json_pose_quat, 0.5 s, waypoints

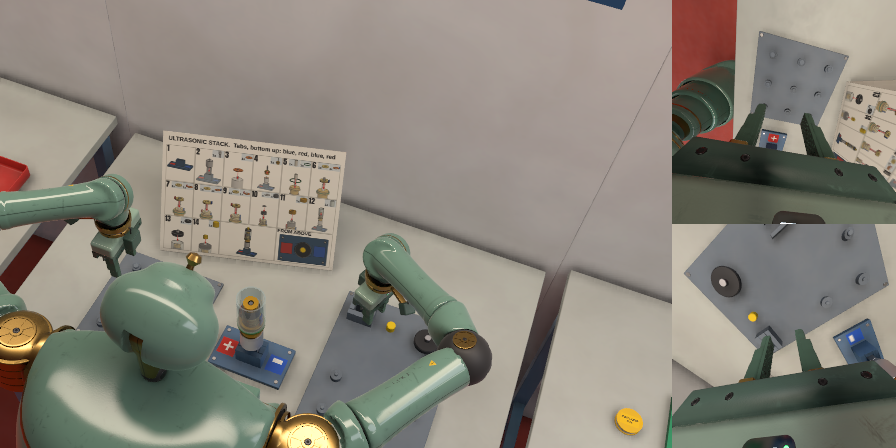R 521 -237 155, -1 0 -100, -92 39 1, 32. L 403 278 224, 0 0 -100, 100 -2 0, 50. Base. Camera -391 -360 1641, 59 15 -79, 33 -94 7
{"right": {"position": [0.521, -0.237, 0.155], "rotation": [0.002, 0.550, -0.835, -0.004], "gripper": 0.032}, "left": {"position": [0.403, 0.278, 0.224], "rotation": [0.000, -0.714, -0.700, 0.000], "gripper": 0.050}, "base": [0.000, 0.000, 0.000]}

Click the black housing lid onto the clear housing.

{"right": {"position": [0.581, -0.359, 0.064], "rotation": [-0.002, 0.550, -0.835, 0.000]}, "left": {"position": [0.403, 0.279, 0.224]}, "base": [0.000, 0.000, -0.001]}
